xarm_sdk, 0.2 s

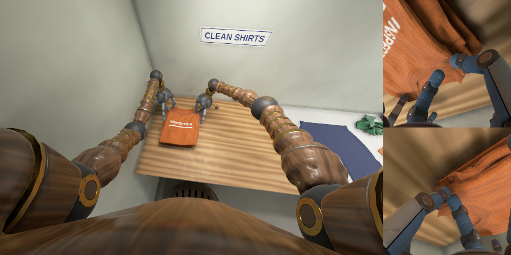R 773 0 885, -14 31 -94, -19 92 33, 0, tips 0 -5 181, 116 0 177, 0 13 182, -116 0 177. L 758 249 927, -14 -19 -97, 1 98 -19, 20, tips 0 20 179, 146 0 157, 0 -19 179, -146 0 158. Base. Head 5 60. Camera 106 7 1770, 49 4 -87, 9 -100 0
right.set_servo_cartesian([772.7, -0.2, 884.6, 160.8, -3.9, -166.9])
right.set_gripper_position(0)
right.move_thumb(0.0, -5.1, 180.8)
right.move_index(116.0, 0.0, 177.1)
right.move_middle(-0.2, 12.8, 182.4)
right.move_ring(-115.6, 0.0, 177.4)
left.set_servo_cartesian([758.0, 249.5, 927.0, -169.0, -8.0, 177.9])
left.set_gripper_position(86)
left.move_thumb(0.0, 20.0, 178.7)
left.move_index(146.3, 0.0, 157.3)
left.move_middle(0.0, -19.4, 179.0)
left.move_ring(-145.6, -0.1, 158.0)
base.move(0.0, 0.0, 0.0)
head.move(4.9, 60.0)

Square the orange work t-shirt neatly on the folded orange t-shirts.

right.set_servo_cartesian([772.9, -0.1, 884.4, 160.8, -3.8, -166.9])
right.set_gripper_position(2)
right.move_thumb(0.0, 22.8, 162.2)
right.move_index(115.6, 0.0, 177.2)
right.move_middle(-0.2, -30.4, 150.6)
right.move_ring(-115.2, 0.0, 177.5)
left.set_servo_cartesian([749.1, 245.3, 928.7, -170.5, -7.2, 183.6])
left.set_gripper_position(84)
left.move_thumb(0.0, 20.8, 178.5)
left.move_index(146.3, 0.0, 157.4)
left.move_middle(0.0, -18.8, 179.0)
left.move_ring(-145.9, -0.1, 157.8)
base.move(-0.2, 0.0, 0.0)
